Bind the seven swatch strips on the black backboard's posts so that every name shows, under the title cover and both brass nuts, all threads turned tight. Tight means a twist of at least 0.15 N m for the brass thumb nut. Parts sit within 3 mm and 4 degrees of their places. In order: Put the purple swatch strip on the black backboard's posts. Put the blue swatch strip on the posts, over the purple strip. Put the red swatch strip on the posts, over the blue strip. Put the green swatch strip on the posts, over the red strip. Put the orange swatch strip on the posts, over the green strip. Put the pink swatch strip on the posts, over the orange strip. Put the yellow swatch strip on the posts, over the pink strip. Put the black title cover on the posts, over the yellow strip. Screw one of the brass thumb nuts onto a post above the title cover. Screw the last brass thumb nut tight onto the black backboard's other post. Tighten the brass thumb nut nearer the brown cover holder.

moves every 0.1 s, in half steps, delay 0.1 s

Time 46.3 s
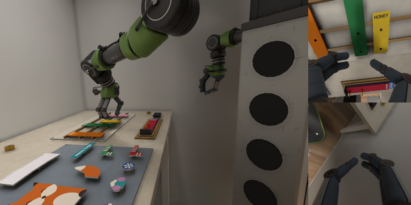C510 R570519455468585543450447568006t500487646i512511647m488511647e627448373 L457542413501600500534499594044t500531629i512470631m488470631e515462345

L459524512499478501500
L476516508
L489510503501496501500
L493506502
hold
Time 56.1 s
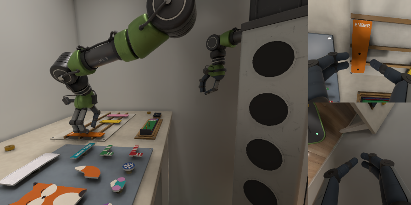C510 R570519455469585543450447568006t500487646i512511647m488511647e627448373 L443546388500600500516500599044t500531629i512470631m488470631e517462347

hold
hold
L500508500
L500516497t500496501i500504500m500504500
L500522497i500505500m500505500
L501522499t500495500i500505500m500505500
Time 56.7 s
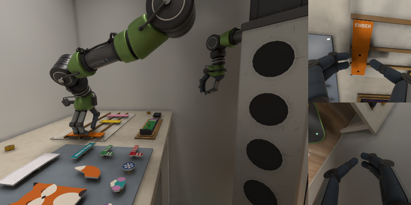C510 R570519455469585543450447568006t500487646i512511647m488511647e628448373 L442548388500600501516499599040t500529630i512472631m488472631e517462347

L500516500t500495500i500505500m500505500
Lt500495500i500505500m500505500
Lt500495500i500505500m500505500
Lt500499499i500501499m500501499
Lt500497498i500502499m500502499
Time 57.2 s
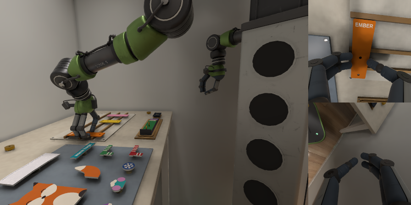C510 R571519455468585543450447568006t500487646i512511647m488511647e627448373 L442550388500600501516499599030t500524630i512477631m488477631e516462347

hold
L500500500t500496499i500503499m500503499
L500494500
L501480499
L503460500i500503499m500503499
L514444502499510501500t500496498i500504499m500504499
L530438506500524500500
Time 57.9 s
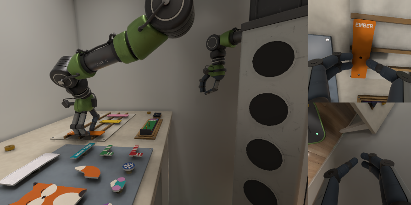C510 R570519455469585543450447568006t500487646i512511647m488511647e628448373 L442548388500600501516499599027t500522629i512478630m488478630e517462347

L559452513500546500500t500494497i500505499
L581470518500566500500
L600486521499580499500t500493496i500506498m500505498
L606494524500588500500
L610498525499590499500
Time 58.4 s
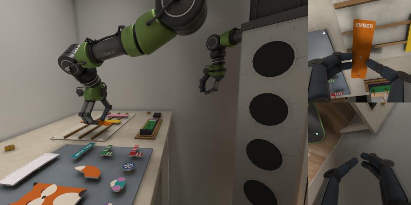C510 R570519455469585543450447568006t500487646i512511647m488511647e628448373 L456540391500600500551500586027t500522629i512478631m488478631e524461343

L610498525501590499500
L610500525500590497500
L610500525501590499500
L610500525500590497500
L610500523500590497500
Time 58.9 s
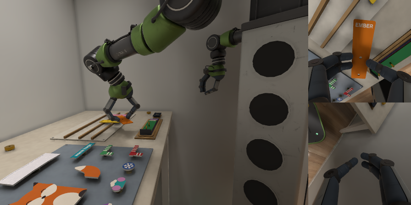C510 R571519455469585543450447568006t500487646i512511647m488511647e628448373 L478539396499600500592501539027t500522629i512478631m488478631e525460335

L603502521501584499500
L591504519501574499500
L566514514501554499500
L540520510500534497500
L520520505
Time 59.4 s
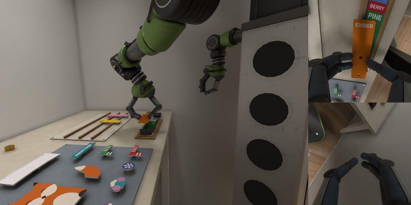C510 R571519455468585543450447568006t500487646i512511647m488511647e628448373 L495540400499600500600501492027t500522629i512478631m488478631e521460331

hold
L503506500500502500500
hold
hold
hold
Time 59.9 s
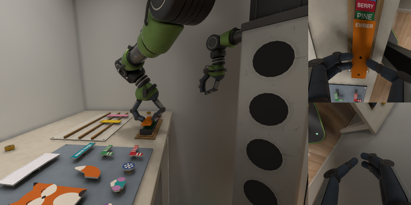C510 R571519455468585543450447568006t500487646i512511647m488511647e627448373 L497543401500600500599500484027t500522629i512478631m488478631e519460332

hold
L500500500503500500500
L501504501
L501508501
L500512500
L500514500
L500514500
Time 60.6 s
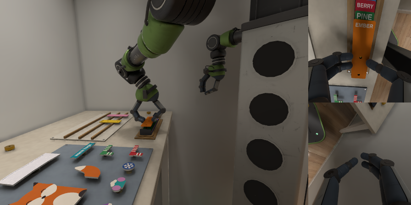C510 R571519455468585543450447568006t500487646i512511647m488511647e628448373 L497544401500600501599500484027t500522629i512478631m488478631e519460332

L500514500
L500514500
L500514500
L500514500
L500514500
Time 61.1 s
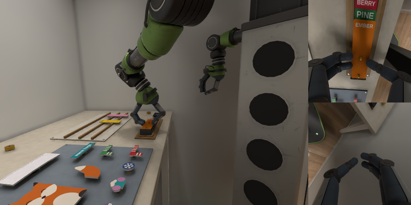C510 R571519455468585543450447568006t500487646i512511647m488511647e628448373 L497547401500600501599500484027t500522629i512478631m488478631e519460333

hold
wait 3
Lt500495498i500505498m500504499
Lt500498499i500502499m500502499
Lt500501500i500499500m500499500
Lt500502500i500498500m500498500
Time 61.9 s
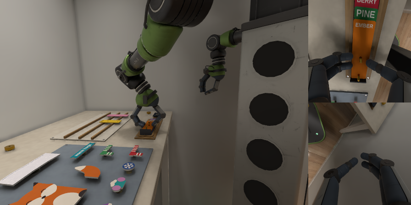C510 R571519455468585543450447568006t500487646i512511647m488511647e628448373 L497549401500600501599500484027t500522629i512478631m488478631e518460333

Lt500504500i500496500m500496500
Lt500505500i500495500m500495500
Lt500506500i500494500m500494500
Lt500505501
hold
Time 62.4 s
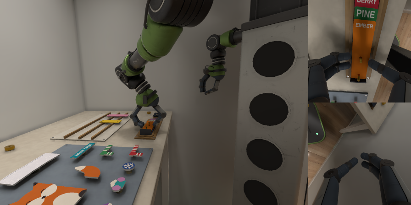C510 R571519455468585543450447568006t500487646i512511647m488511647e628448373 L497549401500600501599500484039t500528629i512472631m488472631e518460333

hold
Lt500501500
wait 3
L500496500
L500480500
L499462501500498500500
L488450513500486500500
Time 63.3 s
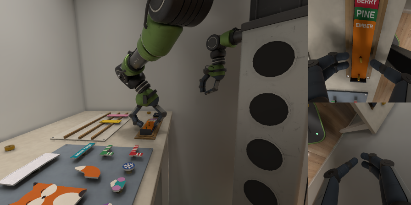C510 R570519455468585543450447568006t500487646i512511647m488511647e628448373 L497547401500600501599500484044t500531630i512470631m488470631e519460333

L474450531500472500500
L456464557500450500500
L438482582499430499500
L425494596499418499500
L419500602499412499500
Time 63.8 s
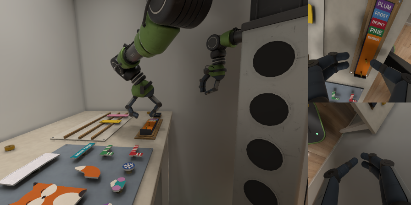C510 R571519455468584543450447568006t500487646i512511647m488511647e628448373 L492540409500600501600500507044t500531630i512470631m488470631e518461336

L416502605500408500500
L418502607500408500500
L419500605501408501500
L419500605501408501500
L419500605501408501500
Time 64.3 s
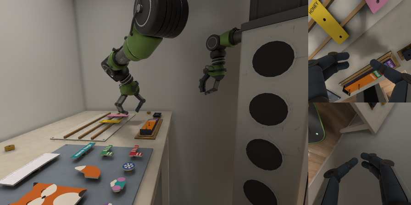C510 R570519455469585543450447568006t500487646i512511647m488511647e628448373 L475540429500600499577500564044t500531630i512470631m488470631e509462350

L419504605501410501500
L422512602501418501500
L427522593501430501500
L443526573501452501500
L462526547
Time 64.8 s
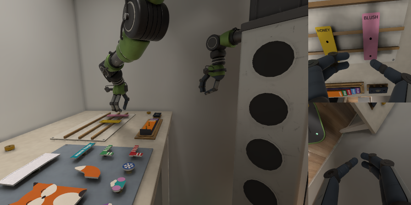C510 R570519455469585543450447568006t500487646i512511647m488511647e628448373 L459542450501600499528501596044t500531630i512470631m488470631e499460365

L478520526501488501500
L491514513
L496506507
L499504501
hold
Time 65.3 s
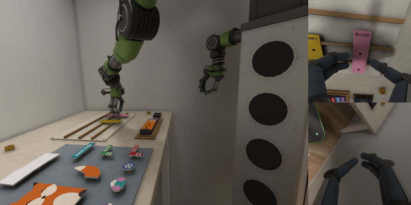C510 R570519455469585543450447568006t500487646i512511647m488511647e628448373 L454546457500600500516500599044t500531630i512470631m488470631e494458373

hold
hold
L500508500
L500516497t500496500i500505500m500504500
L500520497t500495500m500505500
